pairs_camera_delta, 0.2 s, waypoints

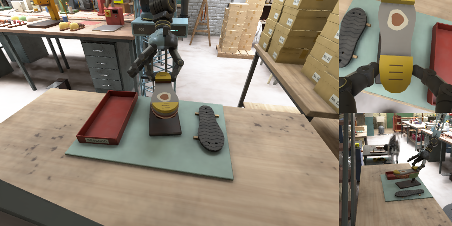R -25 -145 655, 0 100 2, -100 0 -8, 55, tips 0 -40 176, 30 122 159, 0 38 177, -30 123 158. Camera 458, 1 -78 -62

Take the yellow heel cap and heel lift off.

position x=+0 y=-6 z=-5 rotation rx=+0.1 ry=+0.0 rz=+0.5 grip=-16 thumb thumb_x=+0 thumb_y=+22 thumb_z=-5 index index_x=+0 index_y=-12 index_z=+10 middle middle_x=+0 middle_y=-30 middle_z=-8 ring ring_x=+0 ring_y=-14 ring_z=+11
